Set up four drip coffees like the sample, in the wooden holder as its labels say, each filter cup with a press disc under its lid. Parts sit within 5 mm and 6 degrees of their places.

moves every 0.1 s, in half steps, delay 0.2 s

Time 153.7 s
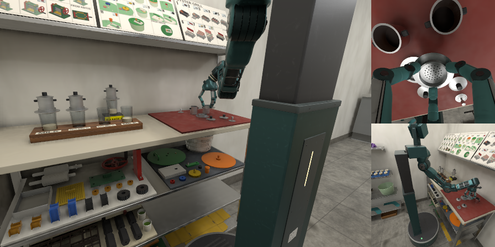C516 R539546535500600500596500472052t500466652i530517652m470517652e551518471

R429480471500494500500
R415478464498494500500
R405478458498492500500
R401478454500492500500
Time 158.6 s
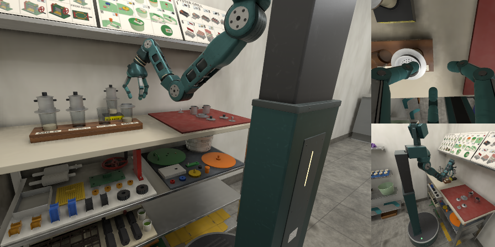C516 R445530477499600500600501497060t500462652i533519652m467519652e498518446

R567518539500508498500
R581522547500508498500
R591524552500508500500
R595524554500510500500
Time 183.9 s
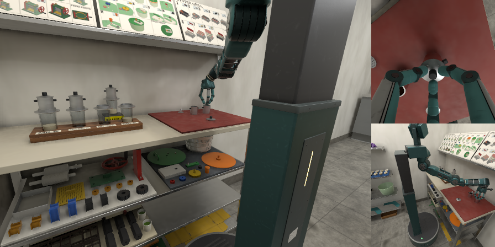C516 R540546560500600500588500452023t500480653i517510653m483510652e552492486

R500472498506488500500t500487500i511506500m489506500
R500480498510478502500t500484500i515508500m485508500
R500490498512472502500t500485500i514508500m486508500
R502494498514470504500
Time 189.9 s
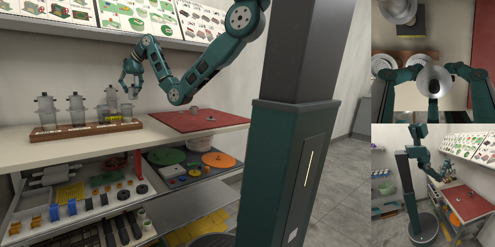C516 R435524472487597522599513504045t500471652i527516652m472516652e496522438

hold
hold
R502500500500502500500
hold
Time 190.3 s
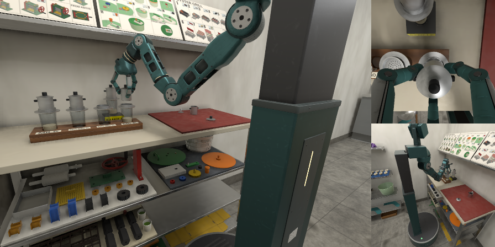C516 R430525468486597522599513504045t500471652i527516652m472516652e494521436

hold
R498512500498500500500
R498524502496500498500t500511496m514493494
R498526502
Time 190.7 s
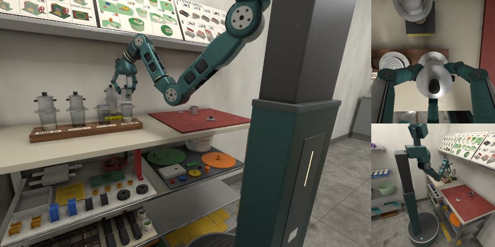C516 R430525468487597522599513503045t500471652i527516652m472516652e494521435

R498520502
R500518500
R502516500t500508497i489494496m511495496
R502510500t500503499i496498499m504498499
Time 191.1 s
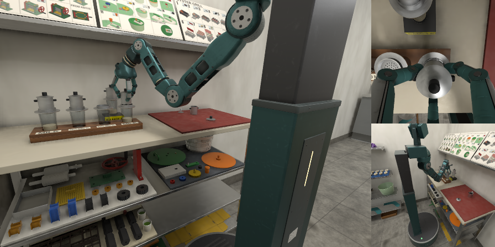C516 R430530469488597520599512503045t500471652i527516652m472516652e495523435

R500506500t500499500i501500500m499500500
Rt500499500i501501500
Rt500498500i501501500m498501500
Rt500498500i502501500m498501500
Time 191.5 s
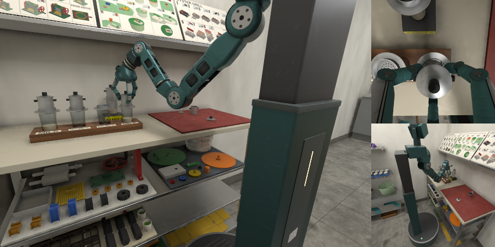C516 R430532469487597521599512503047t500470652i528516652m471517652e496524434

Rt500493500i505503500m495503500
Rt500488500i509505500m490506500
Rt500488500i509505500
Rm494503500
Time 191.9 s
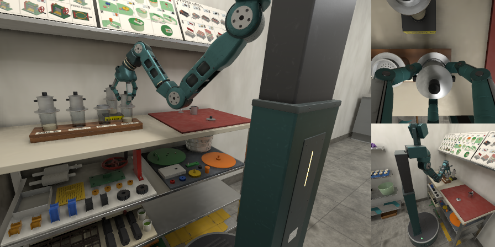C516 R430532468488597521599512503053t500467653i531518653m469518652e496524434

hold
hold
R500498500t500499500
R500490500
R500480500
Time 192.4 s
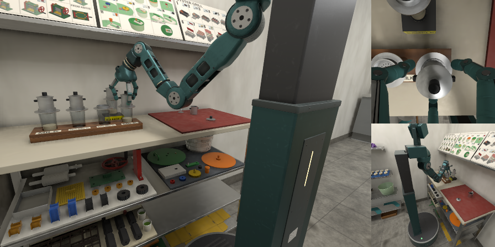C516 R430532468488597521599512503074t500455652i539523653m461523652e496524434

R500464500
R500440500
R504434502
R510446508500502500500
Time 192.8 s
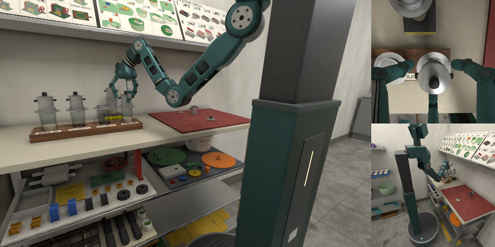C516 R430528468487597521599512503074t500454652i539523653m461523652e495522435

R524466518498506498500t500505500i496497500m504498500
R543482531496512498500t500511500i491495500m509495500
R549492537496514498500t500512500i490494500m510494500
R545498533498512498500t500512500i489494500m510494500
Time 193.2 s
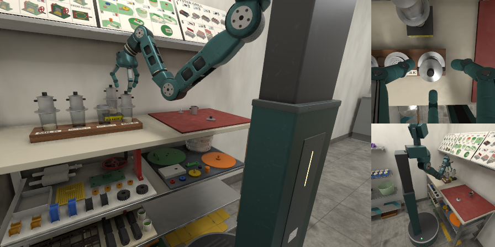C516 R433517470488597520599512501073t500455652i539522653m461523652e490516439

R543504533498512498500t500512500i489494500m510494500
R549510543496516498500t500512500i489494500m510494500
R559516557494518498500t500511500i490494500m510494500
R565522571494520496500t500505500i495497500m505497500
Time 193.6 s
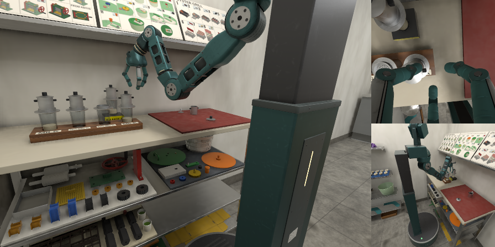C516 R443516478491598519599511491044t500471653i526515653m473516652e494517444

R565528579494524496500t500503500i496498500m504498500
R563530581494524498500t500502499i497498499m502499499
R559532581494522498500t500506498i493496497m506497498
R557534583494522498500t500501500i499499500m499500500
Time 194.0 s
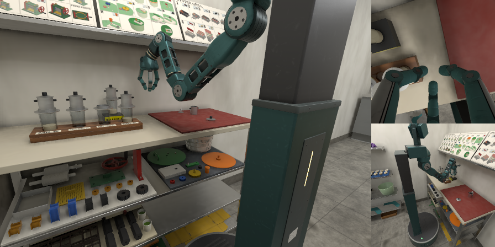C516 R456520492496599516596508475025t500480653i518510653m481511652e503519451

R554536585496522500500t500503499i496498498m504498499
R554536587496522500500t500497501i503502501m499500501
R552536585496522500500m500500501
R550538585496522500500
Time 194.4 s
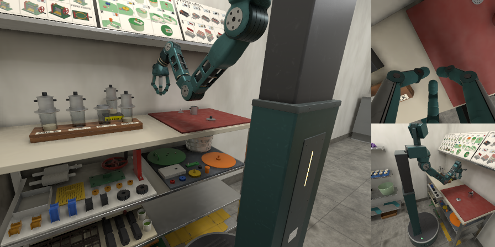C516 R469528510499599511591506459018t500483652i514508652m484509651e512519458

R550538585496522500500
R550540587496522500500
R548540587496520500500
R546540587496520500500
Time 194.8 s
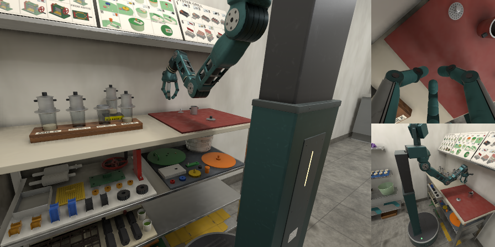C516 R480536529500600506583503444021t500481652i516509652m484510652e518516466

R544538585496520502500
R539536579498520502500
R531530565498516502500
R523520548500510500500
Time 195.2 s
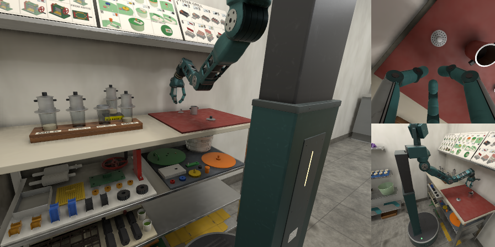C516 R490545547501600501573500432021t500481652i516509652m484510652e523507475

R515512530502506500500
R504506514
hold
R498498500500500500500
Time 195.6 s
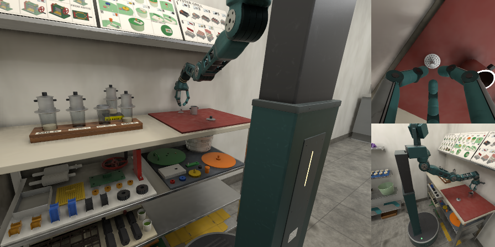C516 R496550558500600500567499425021t500481652i516509652m484510652e526496482

hold
hold
R498512502
R498526502
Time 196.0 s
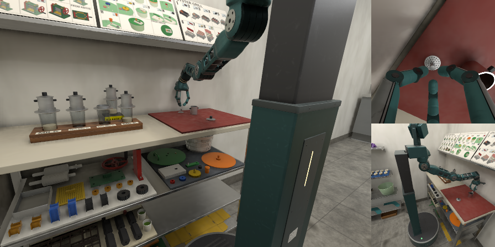C516 R496551558500600500566500425021t500481652i516509652m484510652e526495482

R498530500
R498526500
R500518500
R500510500t500502500i498499500m502499500
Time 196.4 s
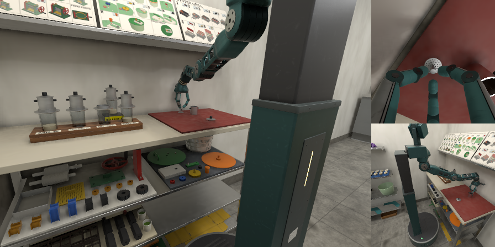C516 R496555559500600500566500425021t500481652i516509652m484510652e525495482

R500506500t500505500i497498500m504498500
R500504500i496498500
Rt500505500i496498500m504498500
Rt500505500i496498500m504498500
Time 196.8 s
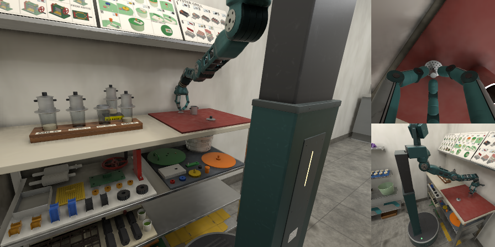C516 R496558559500600500566500425016t500484652i515508652m486508652e525494482

Rt500505500i496498500m504498500
Rt500501500i499500500m501499500
R500498500t500504497i494497496m506496496
R500486500t500508495i489494493m511494493
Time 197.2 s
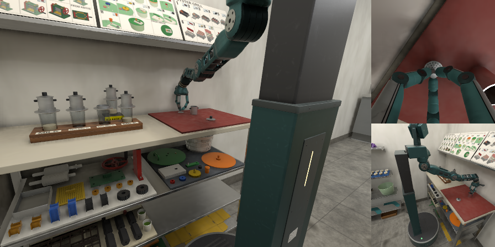C516 R496558559500600500566500425010t500488653i512507653m488507653e525494483

R502468500t500511494i486492491m514492491
R508442496500502500500i487493493
R516422490500504500500
R526428484500506500500
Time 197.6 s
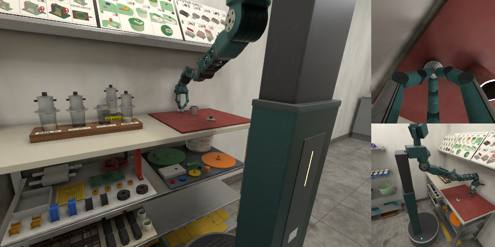C516 R496553559500600500566500425007t500489652i511506652m489506652e526496482

R538450479500508500500
R542472477498510500500
R544484477498510500500
R555486471498512500500
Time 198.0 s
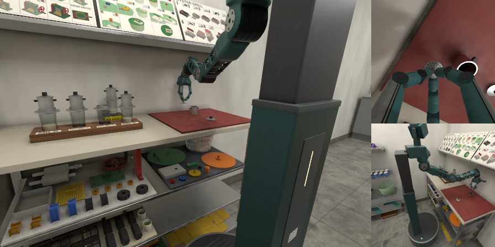C516 R501540556500600501563501422007t500489652i511506652m489506652e528501480

R565484463500514498500
R555488469500514498500
R538492479498508500500
R518496490498504500500
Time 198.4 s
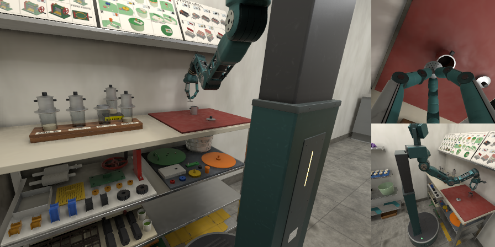C516 R513537549500600501556501417007t500489652i511506652m489506652e534509476

hold
hold
hold
R500514500
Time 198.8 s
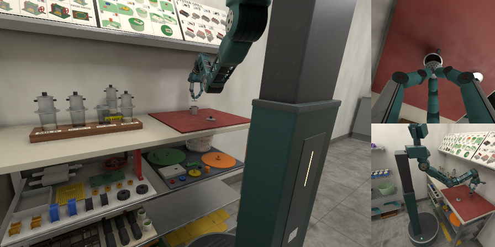C516 R518536546500600500552500415007t500489652i511506652m489506652e536511475

R500532502
R500538502
R498536502
R498532500
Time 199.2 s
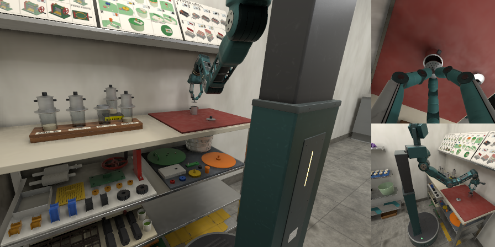C516 R518540547500600500552500415007t500489652i511506652m489506652e536513474

R500528498
R500524498
R500522500t500507497i491494495m509495495
R500514500t500502499i497498499m503498499
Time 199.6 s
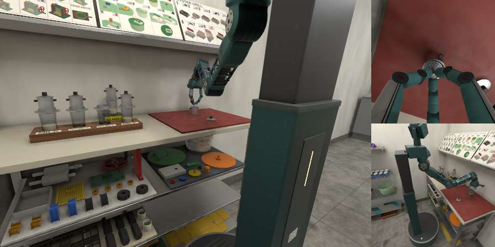C516 R518546547500600500552500415007t500489652i511506652m489506652e536515472

R500506500t500499500i501500500m499500500
R500502500t500499500i501501500
Rt500498499i502501499m499501499
Rt500498499m498501499
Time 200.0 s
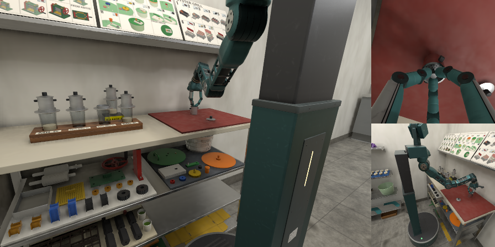C516 R518549547500600500552500415009t500488652i512507652m489507653e537516471

Rt500497500i502501500m497502500
Rm498501500
R500494500t500498501
R500482500
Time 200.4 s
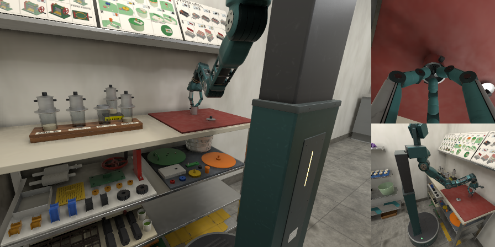C516 R518550547500600500552500415014t500485652i514508652m487508652e537516471

R502472498t500496500i503502500m497502500
R506468490m497502501
R514472476t500497500
R527486458
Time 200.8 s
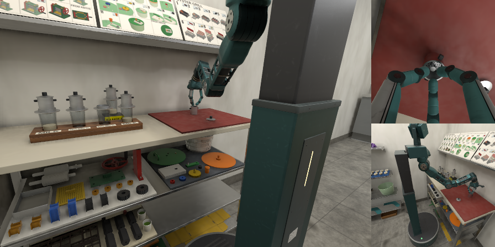C516 R518546547500600500552500415018t500483652i515509652m485508652e537515472

R533496449
R527502456
R525506458
R533510447
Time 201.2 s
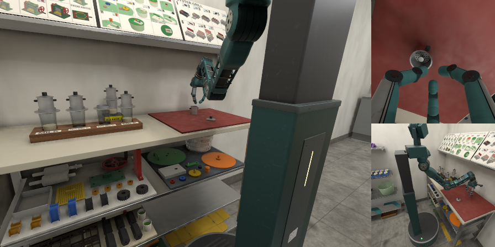C516 R523542538500600501552501415023t500480652i517510652m483510653e540522467

R541510437
R545512425
R545512427
R535510443
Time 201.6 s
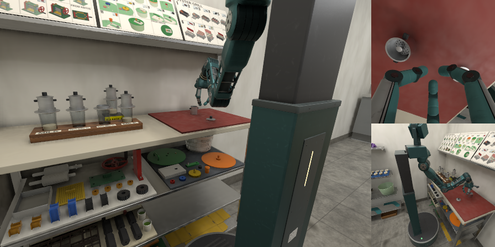C516 R530544528500600501552501415023t500480652i517510652m483510653e543527460

R527510456
R527514458
R523518464
R516522476
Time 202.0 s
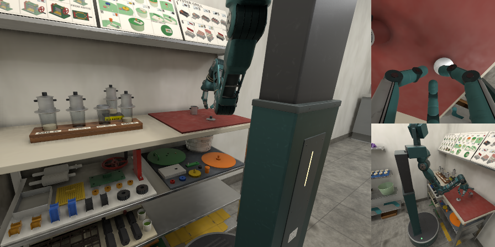C516 R538547513500600501552501415023t500480652i517510652m483510653e548535449

R508520486
hold
hold
hold
